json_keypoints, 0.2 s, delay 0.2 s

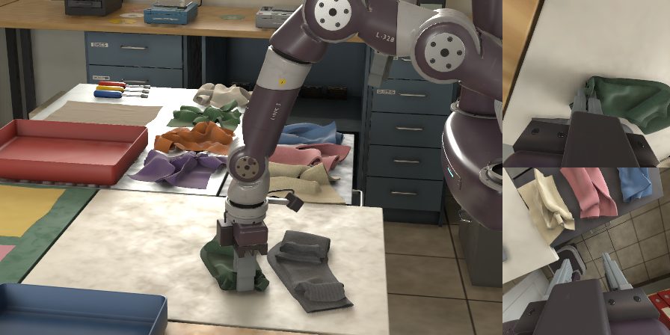R 256 -430 1039, 17 -3 -99, -25 -97 -1, 58. L 481 138 817, 2 -6 -100, 38 -92 6, 7. Base. Camera 336 1318 1456, 11 -93 -34, -99 -12 2
{"right": {"points": [235.7, -426.2, 1157.7, 265.5, -392.3, 1039.8, 245.8, -468.2, 1039.1]}, "left": {"points": [478.3, 144.7, 936.4, 486.4, 125.0, 817.5, 475.9, 150.4, 815.8]}, "base": [0.0, 0.0, 0.000]}

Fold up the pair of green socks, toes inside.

{"right": {"points": [235.9, -426.1, 1157.7, 265.6, -392.2, 1039.7, 245.9, -468.2, 1039.0]}, "left": {"points": [481.2, 138.3, 946.6, 488.0, 120.8, 827.3, 478.3, 144.8, 826.1]}, "base": [0.0, -0.1, 0.000]}
